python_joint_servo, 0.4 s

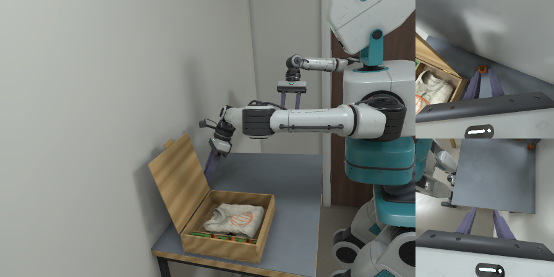R joints 94 82 -80 116 -65 84 -56, 382 -284 171, 7 43 -90, 100 1 8, 50. L joints 97 22 -105 82 -110 81 97, 617 170 77, 39 26 -88, 56 -83 0, 24. Torso joints 307. Base. Camera 125 1075 609, 43 -84 -34, -90 -40 -14
right.servo_j([1.633, 1.429, -1.391, 2.022, -1.134, 1.468, -0.977])
right.gripper.move(0.050)
left.servo_j([1.695, 0.391, -1.839, 1.429, -1.919, 1.406, 1.690])
left.gripper.move(0.024)
torso.move(0.307)
base.move(0.000, 0.000, 0.000)

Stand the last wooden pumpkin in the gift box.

right.servo_j([1.633, 1.430, -1.391, 2.022, -1.134, 1.468, -0.979])
left.servo_j([1.669, 0.422, -1.850, 1.395, -1.940, 1.360, 1.645])
